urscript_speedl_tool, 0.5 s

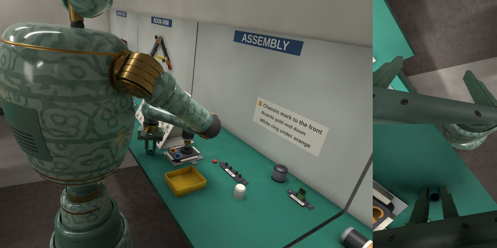R -121 606 927, -1 100 0, -100 -1 0, 21. L -489 443 1256, -1 100 0, -99 -1 10, 110. Base. Camera 623, 3 44 90, 100 -8 0

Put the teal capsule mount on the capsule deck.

speedl(in_tool([-0.002, -0.008, -0.084, 0.00, 0.00, 0.03]), a=5) # right
rq_move(218) # right
speedl(in_tool([0.000, 0.000, 0.000, 0.00, 0.00, 0.00]), a=5) # left
rq_move(0) # left
set_base([0.000, 0.000, 0.000])
